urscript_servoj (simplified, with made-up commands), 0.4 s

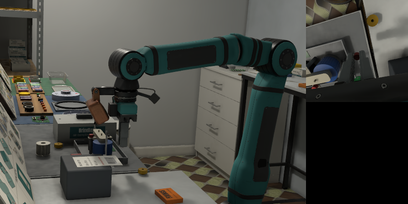R joints -17 -14 111 -1 83 13, 497 134 81, 0 -1 -100, -7 100 -1, 11. Base. Camera 708 1407 465, -22 -95 -20, -98 21 6
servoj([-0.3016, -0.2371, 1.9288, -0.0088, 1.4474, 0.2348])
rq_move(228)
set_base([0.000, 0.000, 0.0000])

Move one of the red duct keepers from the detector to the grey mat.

servoj([-0.3036, -0.2270, 2.0315, -0.0018, 1.3326, 0.2439])
rq_move(255)
set_base([0.000, 0.000, 0.0003])
